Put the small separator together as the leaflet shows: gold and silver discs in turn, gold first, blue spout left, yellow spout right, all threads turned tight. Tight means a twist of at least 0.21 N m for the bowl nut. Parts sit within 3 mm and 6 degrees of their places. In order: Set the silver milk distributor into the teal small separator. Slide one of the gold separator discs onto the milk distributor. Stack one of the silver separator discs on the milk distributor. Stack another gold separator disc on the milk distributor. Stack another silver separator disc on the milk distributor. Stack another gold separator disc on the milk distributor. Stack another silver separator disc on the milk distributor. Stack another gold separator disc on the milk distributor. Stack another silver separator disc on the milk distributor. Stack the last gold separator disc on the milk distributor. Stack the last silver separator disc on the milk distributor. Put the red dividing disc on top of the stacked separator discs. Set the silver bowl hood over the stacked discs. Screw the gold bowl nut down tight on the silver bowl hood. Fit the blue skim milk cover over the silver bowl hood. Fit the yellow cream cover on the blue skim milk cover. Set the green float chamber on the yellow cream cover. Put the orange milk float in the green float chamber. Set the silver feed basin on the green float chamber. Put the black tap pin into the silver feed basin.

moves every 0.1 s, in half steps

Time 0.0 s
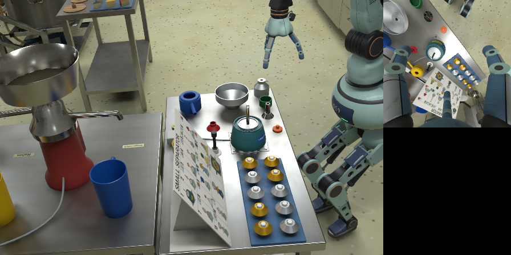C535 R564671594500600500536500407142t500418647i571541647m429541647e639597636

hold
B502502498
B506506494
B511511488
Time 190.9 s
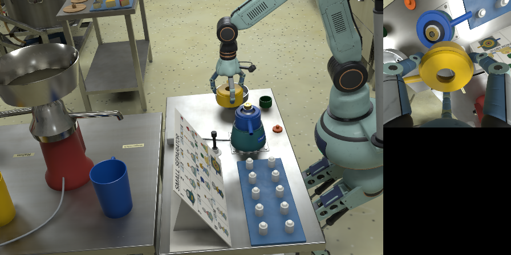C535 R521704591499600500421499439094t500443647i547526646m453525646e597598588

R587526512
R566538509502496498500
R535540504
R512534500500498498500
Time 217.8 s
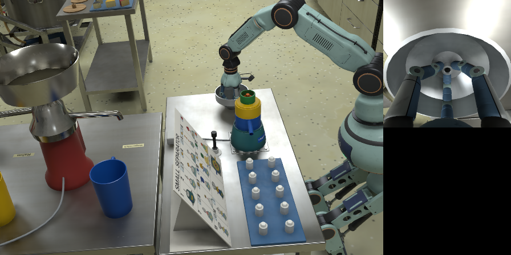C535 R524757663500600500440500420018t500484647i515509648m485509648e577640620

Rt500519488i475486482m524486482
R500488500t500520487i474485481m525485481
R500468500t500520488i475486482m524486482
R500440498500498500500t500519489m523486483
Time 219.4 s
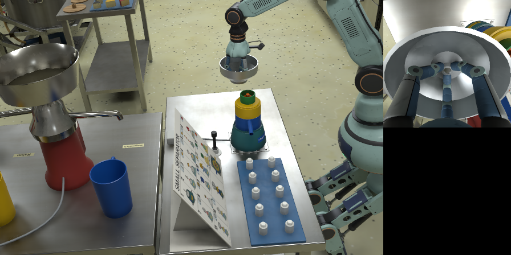C535 R531703625500600500448500415016t500485646i514508646m486508646e602606592

R513444415500494500500i476485482
R512444413
R514444413498496498500
R513450417498496498500
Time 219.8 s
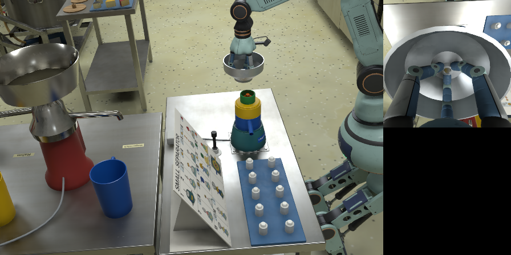C535 R534691606500600501451501413016t500485646i514508646m486508646e612601583

R512462421
R510494434498498500500
R507532456
R502548475498498500500
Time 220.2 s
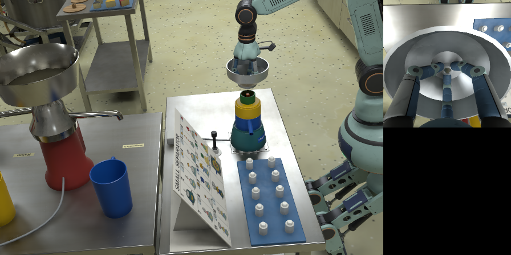C535 R536692594500600500452500412016t500485646i514508646m486508646e617599580

R500544490
R502528498
R500512502
R500502502
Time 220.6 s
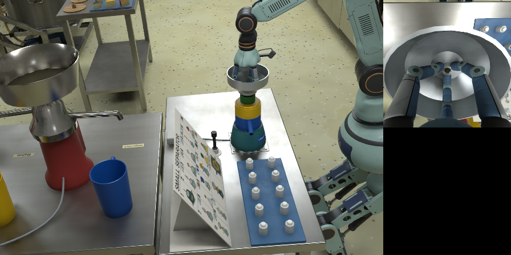C535 R536697593500600500453500412016t500485646i514508646m486508646e615599580

hold
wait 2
R500506500
R500514500
R500522500
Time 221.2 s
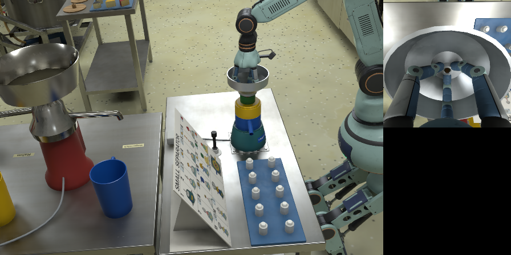C535 R536699593500600500453500412016t500485646i514508646m486508646e614600581

R500526500
R500518500
hold
hold
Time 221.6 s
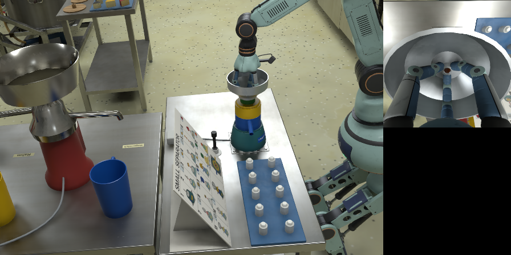C535 R536703593500600500453500412016t500485646i514508646m486508646e613600581

hold
hold
Rt500510495i487491492m512492493
Rt500500501i499500500m501500500
Rt500498500i502501500m498501500
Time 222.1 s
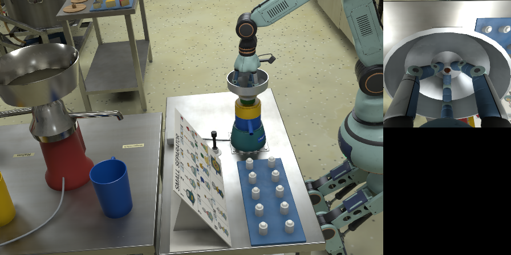C535 R536703593500600500453500412017t500484646i515508646m486508646e613600581

Rt500496500i503502500m497502500
Rt500493499i506504499m494504499
Rt500492500i506504500m493504500
Rm495503500
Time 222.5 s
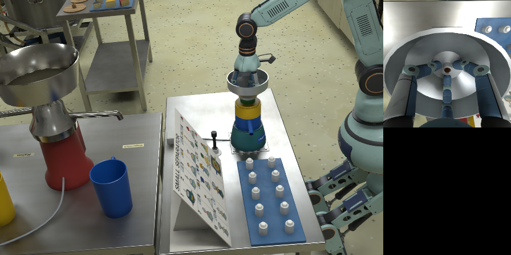C535 R536702593500600500453500412030t500477646i520511646m480512646e613600581

Rt500498501m498501501
R500488500
R500468500
R493442497500502500500
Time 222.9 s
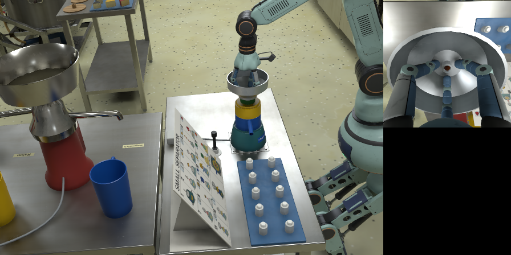C535 R536699593500600500453500412035t500475647i522513646m478513647e614600581

R483418493500506500500
R463414484500510498500
R441428473500512498500
R432452468500512500500
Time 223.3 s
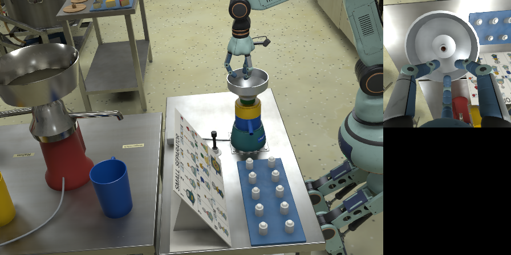C535 R529682590500600500447500415035t500475647i522513646m478513647e613600580

R437478472500510500500
R448494476500508500500
R456502481500508500500
R452516477500508502500
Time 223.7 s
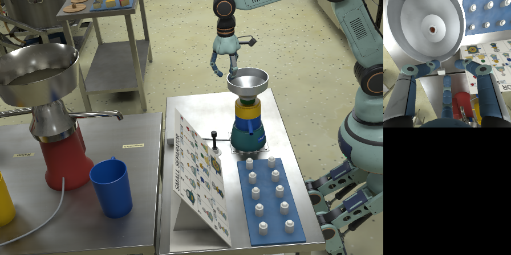C535 R517679584501600500441501419035t500475647i522513646m478513647e602605580

R437534472500512502500
R432558470498516500500
R443580475498516500500
R465594483500516502500
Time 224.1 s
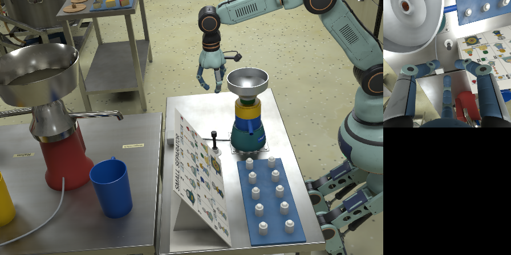C535 R504691578501600500433501426035t500475647i522513646m478513647e589613579

R482602491500516502500
R493604497500514502500
R498606500500514502500
R502602500500512500500
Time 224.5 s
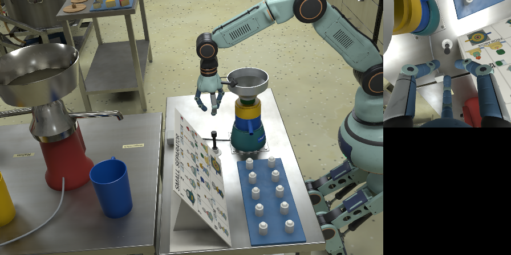C535 R501714577500600500425501434035t500475647i522513646m478513647e582619578

R502598500500510500500
R500580500498508502500
R500554502
R502528502500502500500
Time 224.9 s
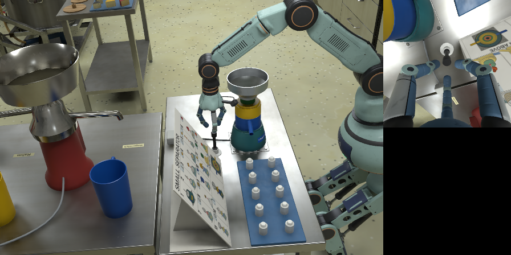C535 R501731577500600500421500438035t500475647i522513646m478513647e577625578

R502512500
hold
hold
hold
hold
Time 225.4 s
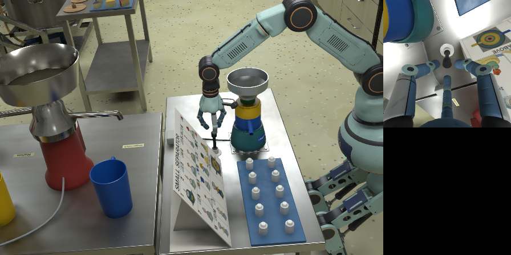C535 R502733577500600500421500438035t500475647i522513646m478513647e576625578

R500516500
R500534500
R500536500
R500528502
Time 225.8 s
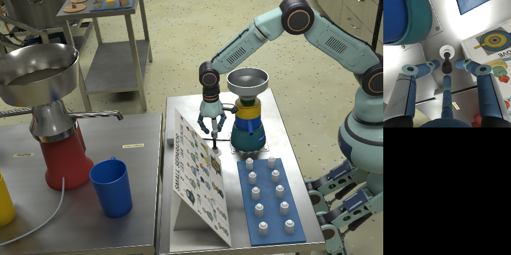C535 R502739577501600500421500438035t500475647i522513646m478513647e574628578

R500516502
R500506500
hold
hold
Rt500507500i495497500m505497500
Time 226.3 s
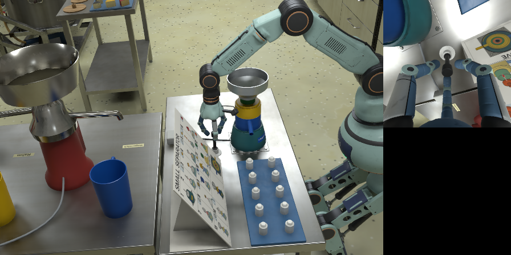C535 R502740577500600500421500438035t500475647i522513646m478513647e573629578

Rt500512500i490494500m510494500
Rt500509500i490494500
Rt500506500i496498500m505497500
Rt500503498i497499498m503498498
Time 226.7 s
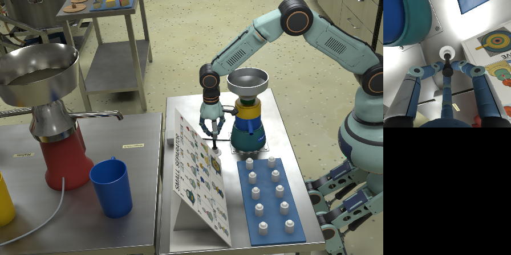C535 R502740577500600500421500438018t500484648i516509647m485509648e573629578

Rt500508496i491495495m509495495
R500500500t500513493i485491491m515491491
Rt500514493i484490491m517490490
R500496500
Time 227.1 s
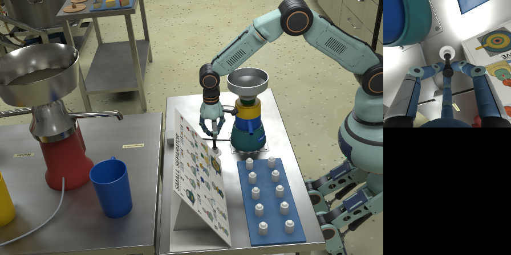C535 R502740577500600500421500438016t500486646i515509646m486508646e573629578

R500480500
R500456500
R500428500500498500500
R500408500500496500500
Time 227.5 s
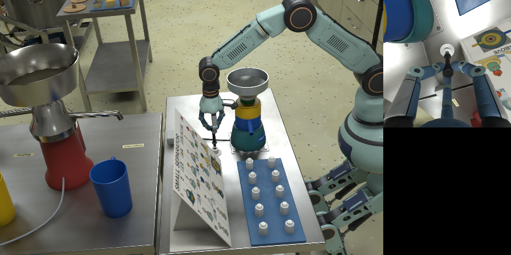C535 R502731577500600500422500438016t500486646i515508646m486508646e577625578

R500400500500494500500
R500396500500492500500
R500398500500492500500
R500398500500492500500
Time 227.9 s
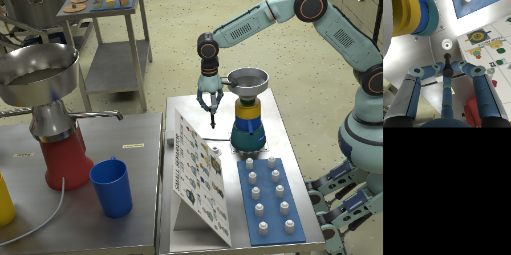C535 R502708577500600500425500434016t500486646i515508646m486508646e584617578

R504398501500490498500
R509400505500490498500
R517400507500490500500
R524400512500488500500
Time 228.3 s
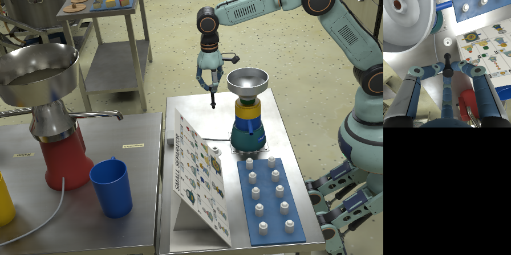C535 R504686578500600500430500428016t500486646i515508646m486508646e590612579

R533406515500488500500
R539410518500488498500
R548412523502488498500
R555418526502488500500
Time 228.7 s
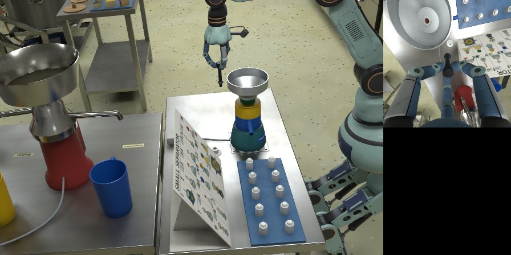C535 R512666582500600500437500422016t500486646i515508646m486508646e599607580

R559420527500488500500
R563424528500490498500
R563438528500490498500
R563456528500490500500
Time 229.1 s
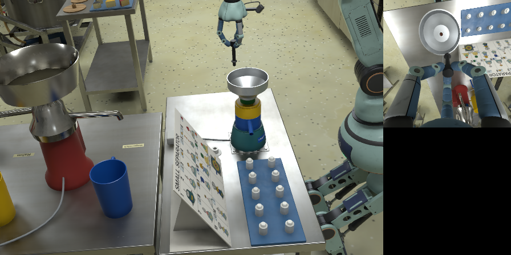C535 R526650588500600500444500417016t500486646i515508646m486508646e611601580

R557492525500492500500
R544532519500492498500
R526570512502492498500
R511592506502492500500
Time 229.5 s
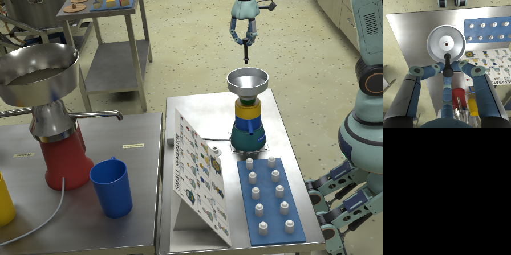C535 R535655593500600500449500414016t500486646i515508646m486508646e621597580

R504598501500494500500
R502590500500496500500
R500566500500496500500
R500540500
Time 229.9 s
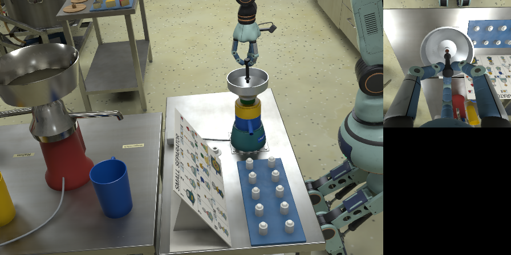C535 R536674593500600500453500412016t500486646i515508646m486508646e621598580

R500518500
hold
R500500500
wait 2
R500504500
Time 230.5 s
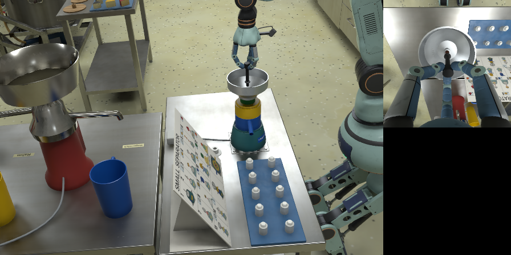C535 R536677593500600500453500412016t500486646i515508646m486508646e620598580

R500510502
R500520502
R500530500
R500530500
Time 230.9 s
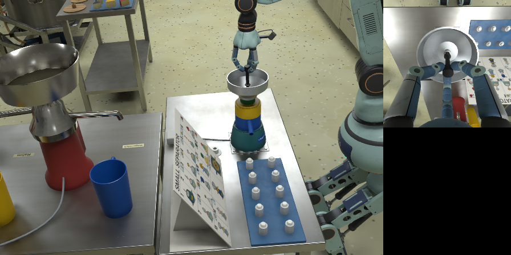C535 R536681593500600500453500412016t500486646i515508646m486508646e619598580

R500524500
R502512500
hold
R500500500
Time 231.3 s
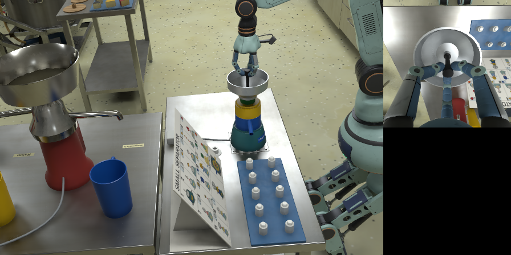C535 R536684593500600500453500412016t500486646i515508646m486508646e619598580

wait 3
Rt500506497i492495496m508495496
Rt500501500i499500500m501500500
Rt500498500i502501500m498501500
Rt500496500i503502500m497502500
Rt500488499i509505499m491505499
Rt500485500i512507500m488506500
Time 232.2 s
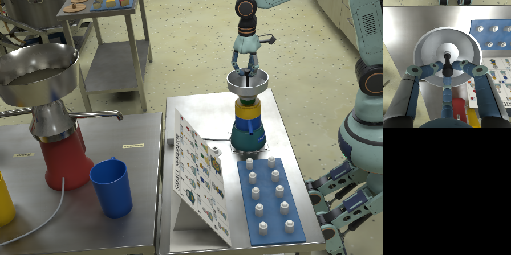C535 R536684593500600500453500412025t500480646i518511646m483511647e619598580

Rt500489500i508505500m491505500
hold
hold
hold
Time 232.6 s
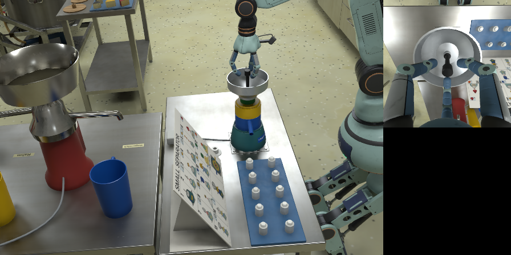C535 R536684593500600500453500412045t500470646i526516646m474515647e619598580

R500490500
R500474500
R502456502
R505440507
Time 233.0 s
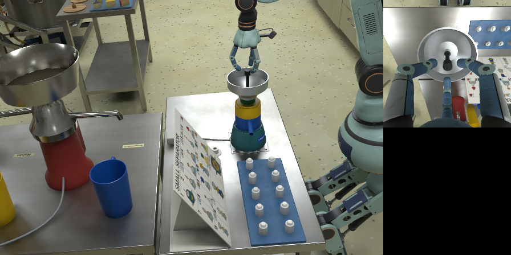C535 R537677593500600500453500412045t500470646i526516646m474515647e620598580

R514444524
R528464548
R539484569
R547496578
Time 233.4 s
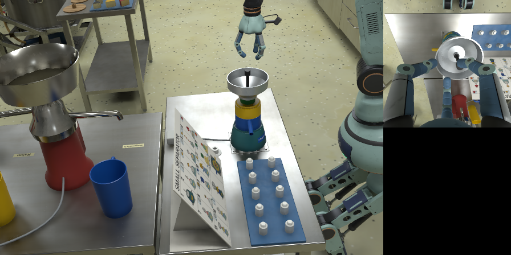C535 R543670605500600499453499412045t500470646i526516646m474515647e625596579

R547500580
R544500574
R536500561
R525500541
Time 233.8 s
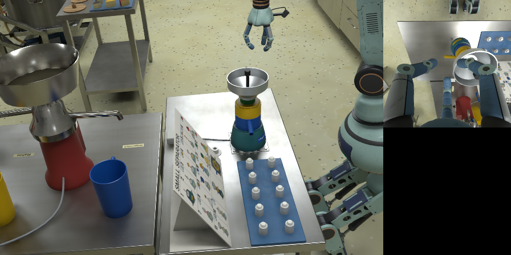C535 R552670619500600499453499412045t500470646i526516646m474515647e628596579

R512500522
hold
R500500502
hold
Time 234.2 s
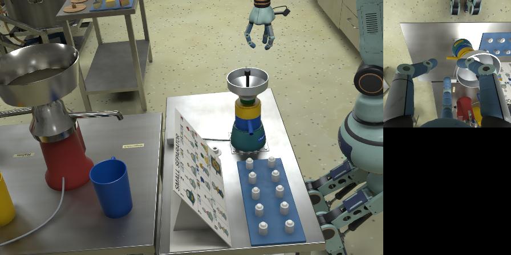C535 R553670621500600500453500412045t500470646i526516646m474515647e628596579

hold
hold
hold
hold
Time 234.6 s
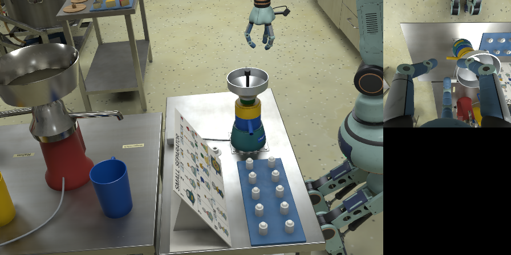C535 R553670621500600500453500412045t500470646i526516646m474515647e628596579

hold
hold
hold
hold
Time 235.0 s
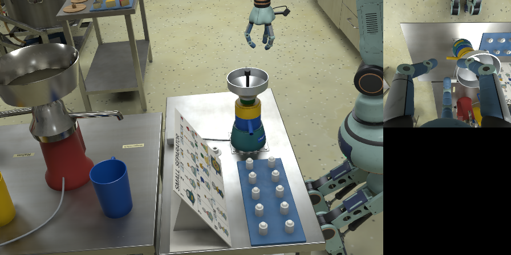C535 R553670621500600500453500412045t500470646i526516646m474515647e628596579

done
